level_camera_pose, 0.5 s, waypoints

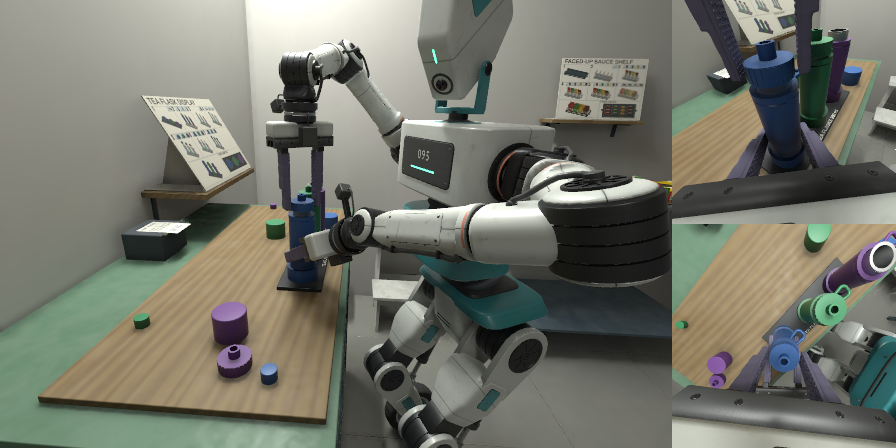R -70 193 682, 0 100 1, 86 0 52, 58. L -70 313 681, -52 50 69, 80 0 60, 57. Base. Camera 394, 1 33 94, 100 -2 0
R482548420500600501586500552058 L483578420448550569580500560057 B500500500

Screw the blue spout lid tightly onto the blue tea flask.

R482548421500600500499500600058 L482578420448550569580500560046
